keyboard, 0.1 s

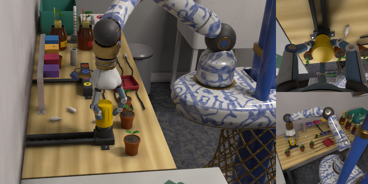R -66 658 1137, 0 100 -1, 49 1 87, 46, tips 0 -30 146, 30 16 146, -23 16 145. Camera 761, 2 46 89, 100 -5 0

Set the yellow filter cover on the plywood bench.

> x15
